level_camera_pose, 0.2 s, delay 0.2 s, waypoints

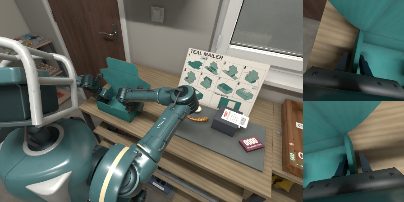R -90 674 649, 22 88 42, 88 1 -47, 34. L -286 677 749, 21 89 40, 88 0 -47, 34. Base. Camera 701, -1 69 73, 100 2 0
R477669412522588542588501453034 L428669437521589540588500453034 B500500500

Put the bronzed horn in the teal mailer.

R482646410525588540583501445048 L428649435522589540588500453034
